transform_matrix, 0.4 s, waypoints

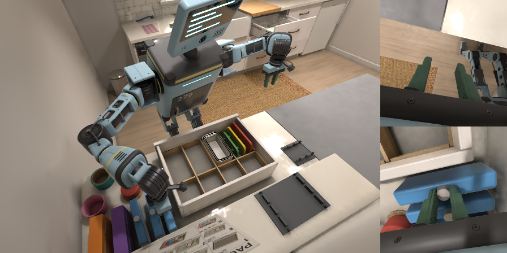R 539 -406 91, 0 0 -100, 99 -14 0, 20. L 300 390 196, 0 0 -100, -14 -99 0, 41. Base. Camera 825 -419 802, -60 32 -73, 52 85 -6
right matrix: 0.140 0.990 -0.003 0.539 0.990 -0.140 -0.001 -0.406 -0.002 -0.003 -1.000 0.091; gripper: 0.020
left matrix: 0.990 -0.143 -0.003 0.300 -0.143 -0.990 0.002 0.390 -0.003 -0.001 -1.000 0.196; gripper: 0.041
base: 0.000 0.000 0.000

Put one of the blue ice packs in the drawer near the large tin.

right matrix: 0.140 0.990 0.001 0.532 0.990 -0.140 -0.001 -0.392 -0.001 0.001 -1.000 0.213; gripper: 0.001
left matrix: 0.990 -0.143 -0.003 0.300 -0.143 -0.990 0.001 0.390 -0.003 -0.001 -1.000 0.196
